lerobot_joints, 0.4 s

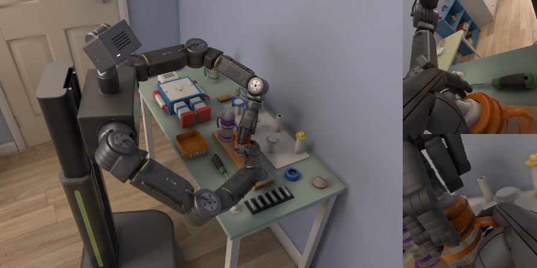R joints 57 27 -78 76 132 -32 -4, 524 64 73, -46 78 -42, 86 51 0, 51, tips 12 8 104, 18 71 105, 4 71 105, -11 71 102, -23 67 92. L joints 91 28 -101 74 131 -72 -82, 523 64 132, 0 0 -100, 48 88 0, 73, tips 13 4 104, 20 -82 106, 6 -82 105, -8 -34 52, -18 -32 48. Torso joints 647. Base. Camera 241 -1026 1147, 8 74 -67, 99 -10 0
{"right_j1.pos": 57.0, "right_j2.pos": 26.6, "right_j3.pos": -78.2, "right_j4.pos": 75.6, "right_j5.pos": 132.3, "right_j6.pos": -32.3, "right_j7.pos": -4.5, "right_grip.pos": 63, "right_thumb_x.pos": 11.6, "right_thumb_y.pos": 7.9, "right_thumb_z.pos": 104.3, "right_index_x.pos": 18.0, "right_index_y.pos": 71.1, "right_index_z.pos": 105.3, "right_middle_x.pos": 3.9, "right_middle_y.pos": 71.2, "right_middle_z.pos": 104.8, "right_ring_x.pos": -11.4, "right_ring_y.pos": 70.6, "right_ring_z.pos": 102.0, "right_little_x.pos": -23.4, "right_little_y.pos": 67.1, "right_little_z.pos": 91.6, "left_j1.pos": 91.4, "left_j2.pos": 27.7, "left_j3.pos": -101.1, "left_j4.pos": 73.7, "left_j5.pos": 131.1, "left_j6.pos": -72.0, "left_j7.pos": -82.1, "left_grip.pos": 91, "left_thumb_x.pos": 12.7, "left_thumb_y.pos": 3.8, "left_thumb_z.pos": 104.4, "left_index_x.pos": 19.8, "left_index_y.pos": -82.2, "left_index_z.pos": 105.6, "left_middle_x.pos": 5.6, "left_middle_y.pos": -82.2, "left_middle_z.pos": 105.1, "left_ring_x.pos": -8.1, "left_ring_y.pos": -33.8, "left_ring_z.pos": 52.3, "left_little_x.pos": -17.7, "left_little_y.pos": -32.0, "left_little_z.pos": 47.6, "t1.pos": 647.0, "forward.pos": 0.0, "left.pos": 0.0, "turn_left.pos": 0.0}

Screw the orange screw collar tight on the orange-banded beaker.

{"right_j1.pos": 57.1, "right_j2.pos": 26.6, "right_j3.pos": -78.2, "right_j4.pos": 75.6, "right_j5.pos": 132.3, "right_j6.pos": -32.3, "right_j7.pos": -4.4, "right_grip.pos": 45, "right_thumb_x.pos": 11.9, "right_thumb_y.pos": 35.8, "right_thumb_z.pos": 98.6, "right_index_x.pos": 16.8, "right_index_y.pos": 55.3, "right_index_z.pos": 103.6, "right_middle_x.pos": 4.2, "right_middle_y.pos": 63.1, "right_middle_z.pos": 103.2, "right_ring_x.pos": -10.7, "right_ring_y.pos": 65.9, "right_ring_z.pos": 102.1, "right_little_x.pos": -23.4, "right_little_y.pos": 67.0, "right_little_z.pos": 91.7, "left_j1.pos": 106.3, "left_j2.pos": 36.2, "left_j3.pos": -120.3, "left_j4.pos": 99.1, "left_j5.pos": 112.9, "left_j6.pos": -32.6, "left_j7.pos": -19.9, "left_grip.pos": 91, "left_thumb_x.pos": 12.8, "left_thumb_y.pos": 3.6, "left_thumb_z.pos": 104.5, "left_index_x.pos": 19.6, "left_index_y.pos": -82.1, "left_index_z.pos": 105.6, "left_middle_x.pos": 5.5, "left_middle_y.pos": -82.4, "left_middle_z.pos": 105.1, "left_ring_x.pos": -8.0, "left_ring_y.pos": -33.6, "left_ring_z.pos": 55.1, "left_little_x.pos": -17.4, "left_little_y.pos": -31.9, "left_little_z.pos": 49.5, "t1.pos": 646.0, "forward.pos": 0.0, "left.pos": 0.0, "turn_left.pos": 0.0}
